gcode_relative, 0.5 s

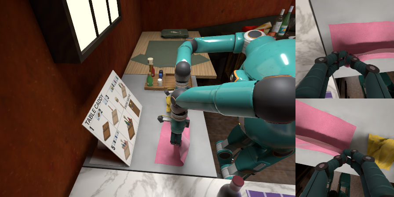R 418 20 107, -1 1 -100, 30 -95 -1, 0, tips 0 -3 146, 12 4 146, -12 4 148. L 439 236 110, 1 0 -100, -20 -98 0, 0, tips 0 10 144, 12 -3 146, -12 -2 146. Base. Camera 484 718 711, 11 -78 -61, -99 -11 -4

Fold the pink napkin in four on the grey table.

T1 G91 G1 X-17.0 Y4.8 Z19.6 A-0.4 B-0.3 C0.4 S0.0
T2 G91 G1 X-12.4 Y4.8 Z22.7
